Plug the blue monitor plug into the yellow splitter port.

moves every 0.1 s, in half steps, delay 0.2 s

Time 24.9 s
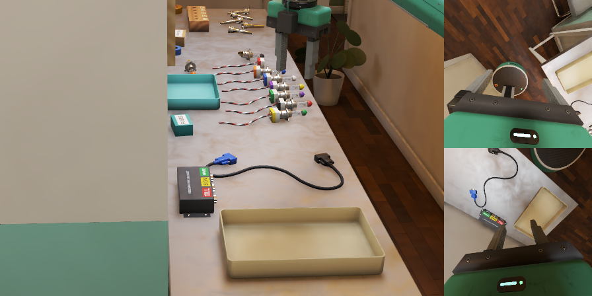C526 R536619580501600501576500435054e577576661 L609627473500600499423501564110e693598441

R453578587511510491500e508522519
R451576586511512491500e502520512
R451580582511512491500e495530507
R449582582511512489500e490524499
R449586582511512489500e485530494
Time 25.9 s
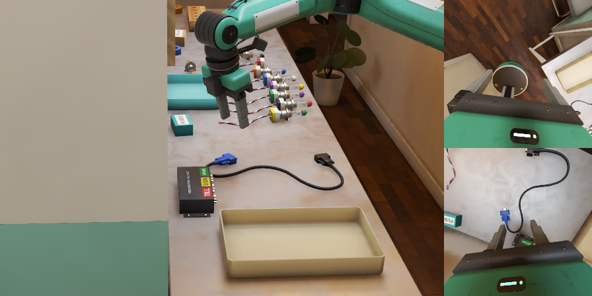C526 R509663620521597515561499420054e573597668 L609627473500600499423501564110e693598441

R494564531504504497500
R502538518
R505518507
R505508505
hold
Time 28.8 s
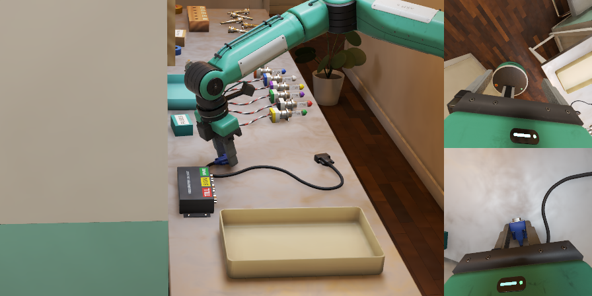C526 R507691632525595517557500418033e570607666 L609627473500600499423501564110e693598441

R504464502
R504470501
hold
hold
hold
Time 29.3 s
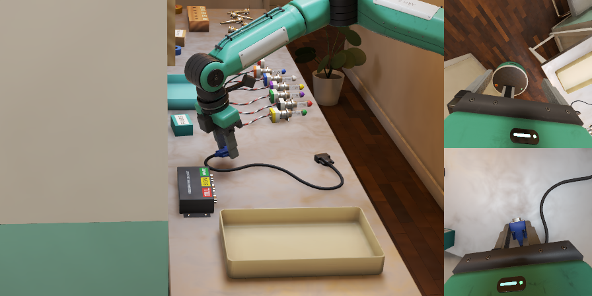C526 R508685632525595518557500418033e571603667 L609627473500600499423501564110e694598441

R504496501
hold
hold
R506494501
R508492501
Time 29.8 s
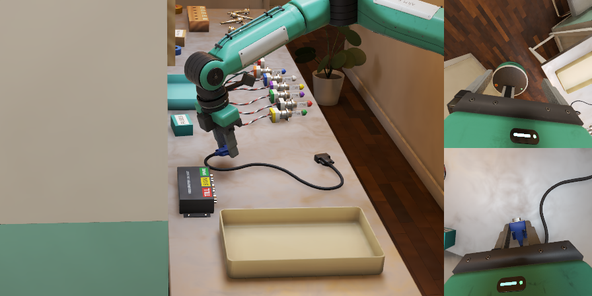C526 R508685632525595518557500418033e571603667 L609627473500600499423501564110e694598441

hold
hold
hold
R502480500
R502460500
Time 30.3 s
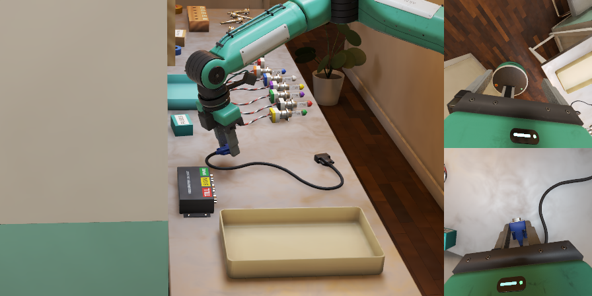C526 R508684632525595518557500418033e571602667 L609627473500600499423501564110e694598441

R498424498e506472499
R493398495500496500500e503470494
R485380490500480500500e499472490
R482376486500462500500e496474485
R480380479500448500500e493466477
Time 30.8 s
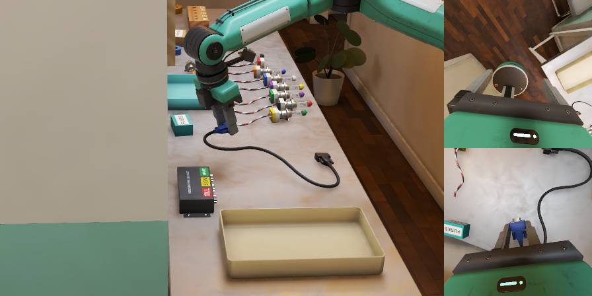C526 R507668631525595518559500419033e573595666 L609627473500600499423501564110e694598441

R483388472500440500500e494456471
R484404466500434500500
R487420462500428500500
R491440461500426500500
R495456459500426500500
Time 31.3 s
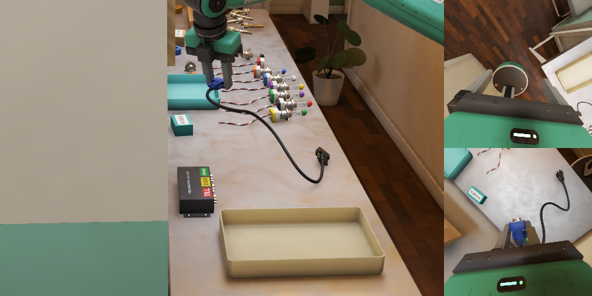C526 R501640624513595528591500459033e572585661 L609627473500600499423501564110e693599441

R499474460500426500500
R503488458500426500500
R508504457500426500500
R511516459500426500500e502516514
R513528459500426500500e503526521
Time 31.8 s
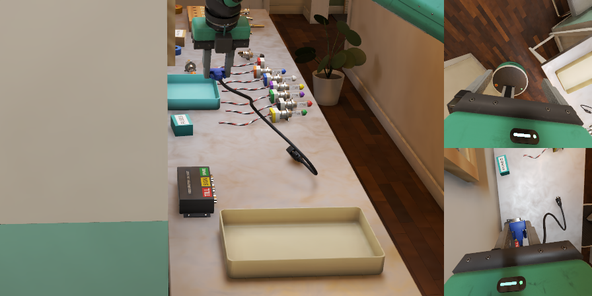C526 R500632614494595531598500518033e573581660 L609627473500600499423501564110e693598441

R517538460498426500500e501538522
R519552462498426500500e501548524
R521564462500426500500
R525574465500428500500
R527584465500428500500
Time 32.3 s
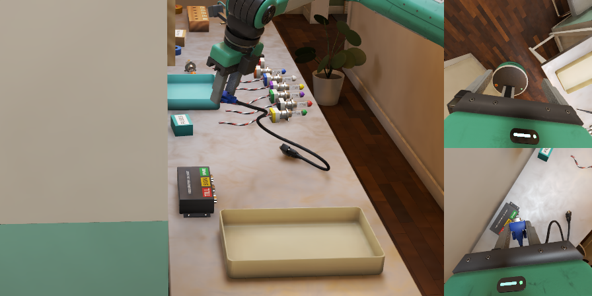C526 R503643603474595519560501580033e574589666 L609627473500600499423501564110e693598441

R528594469498430500500
R530602474498436502500
R527608477498450502500
R523608481500464500500
R510596487500482500500
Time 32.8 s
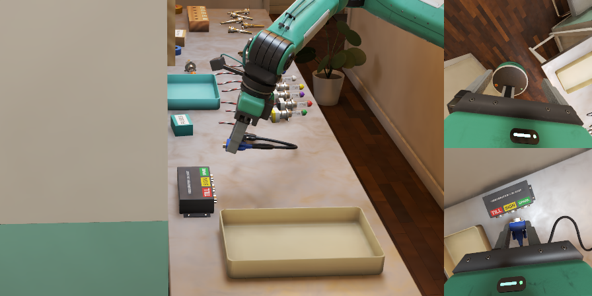C526 R509667595467595500504501600033e577593670 L609627473500600499423501564110e694598441

R499576492500494500500
R491544495
R488518498
R492502499
R496498499
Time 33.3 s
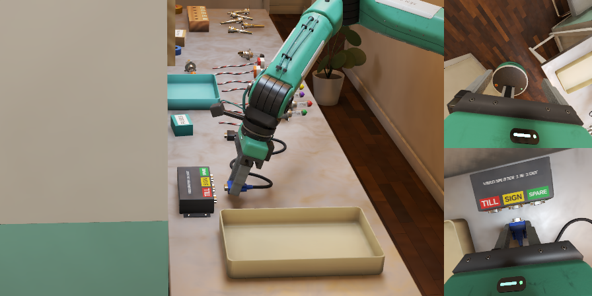C526 R509687592468595497492501600033e573603669 L609627473500600499423501564110e693598441

hold
hold
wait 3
R502498502
hold
hold
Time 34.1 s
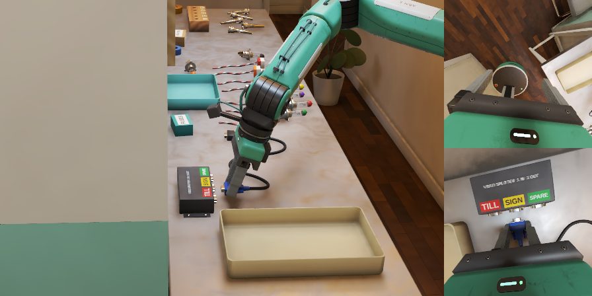C526 R508688591468595497492501600033e572606668 L609627473500600499423501564110e693598441

R502496500
hold
hold
hold
hold
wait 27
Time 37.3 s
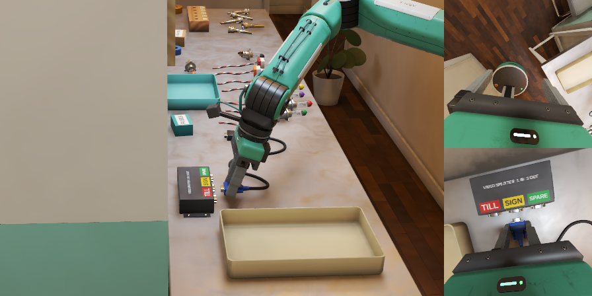C526 R508688592468595497492501600033e572606668 L609627473500600499423501564110e693598441

R498498502500498500500
R492498503498496500500
R490498501
R492496501
R496496499
R496496499
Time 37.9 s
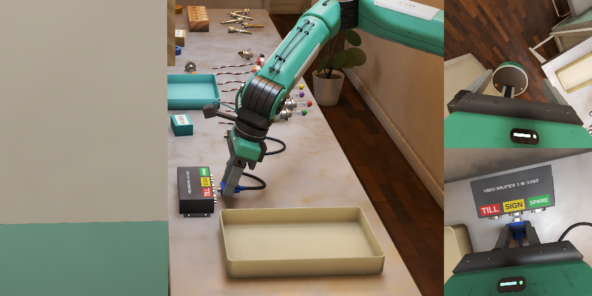C526 R506688592468595495491502600033e572606668 L609627473500600499423501564110e693598441

R494498499
R490498499
R486498498
R484498498
R480498497
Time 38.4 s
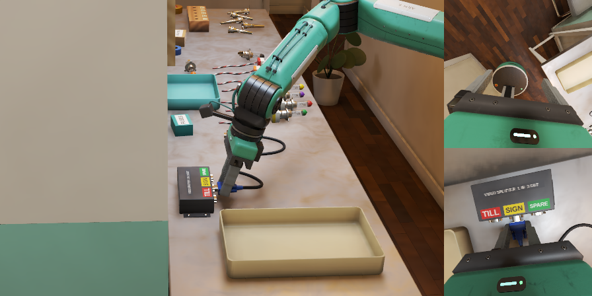C526 R504688592469595496491501600033e572608668 L609626473500600499423501564110e693598441

R478498497
R478500497
hold
hold
hold
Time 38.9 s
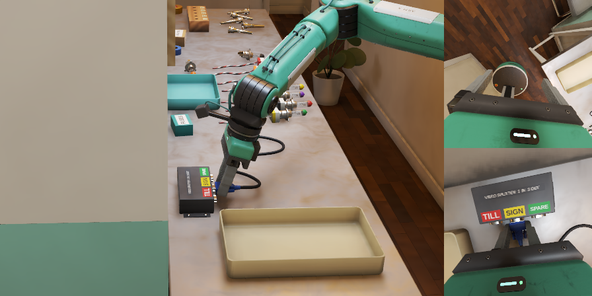C526 R503688592470595496491501600033e571612667 L610626473500600499423501564110e693598441

R490498499
R498498500
R502498500
R506498499
R508498499
hold
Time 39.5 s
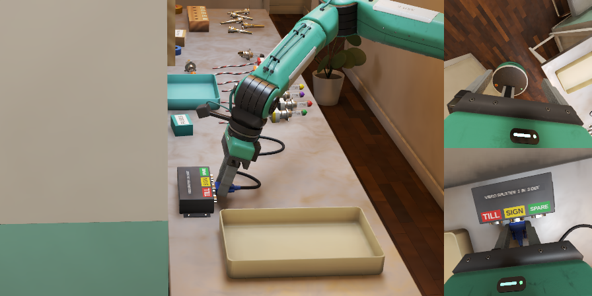C526 R503688592469595496491501600033e571610668 L609627473500600499423501564110e693598441

hold
R504498499
R502498498500500500511 L504498501
hold
hold
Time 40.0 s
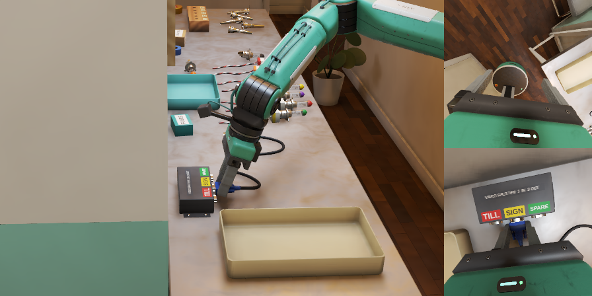C526 R503688592468595496491501600033e571609668 L609627473500600499423501564110e694598441

hold
R502496500
R504486501
R510472501
R518450502
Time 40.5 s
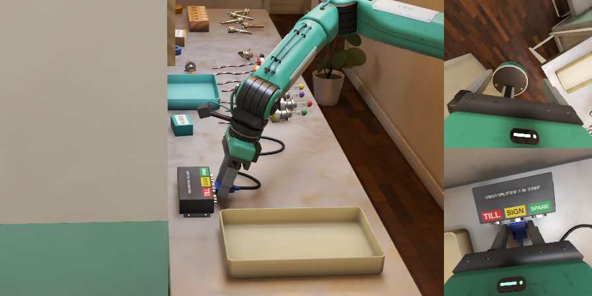C526 R503688591468595496491501600044e571609668 L609627473500600499423501564110e693598441

R526432503500500500520
R534420504
R540418503
R544420504
R544430504
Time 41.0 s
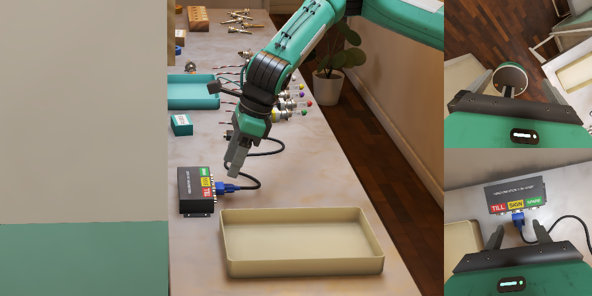C526 R509673592468595496491501600064e575598670 L609627473500600499423501564110e693598441

R534448504
R522466503
R512484502
hold
hold
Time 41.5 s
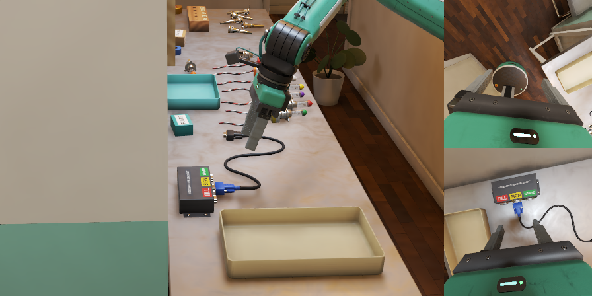C526 R516660593468595496491501600064e581586673 L609627473500600499423501564110e693598441

hold
hold
hold
hold
hold
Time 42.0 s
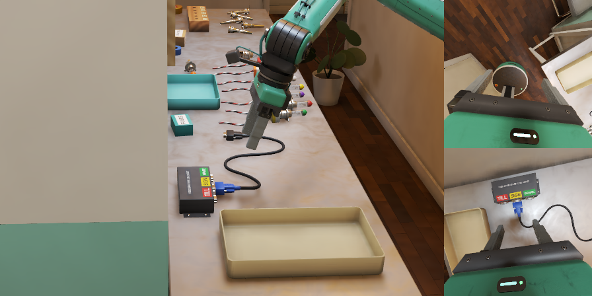C526 R517659593468595496491501600064e582586673 L609627473500600499423501564110e693598441

hold
hold
hold
hold
hold
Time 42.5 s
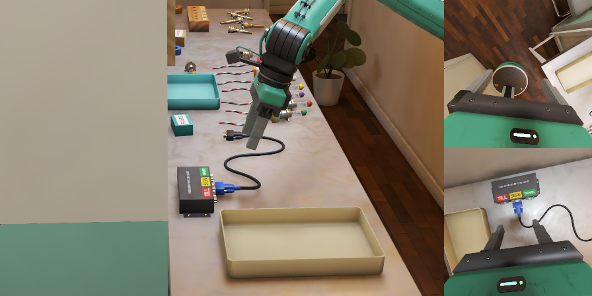C526 R517659593468595496491501600064e582586673 L609627473500600499423501564110e693598441

done
